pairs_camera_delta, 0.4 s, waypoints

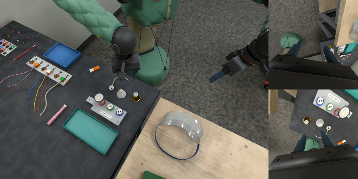R -32 -57 665, 2 49 87, -99 13 -5, 50. L 346 -56 603, -28 40 87, -82 38 -43, 76. Camera 725, -2 -49 -87

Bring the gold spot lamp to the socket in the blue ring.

R: position x=+37 y=+46 z=+48 rotation rx=-0.3 ry=+1.7 rz=+2.2 | L: position x=+4 y=+16 z=+11 rotation rx=+2.2 ry=-7.5 rz=+0.5
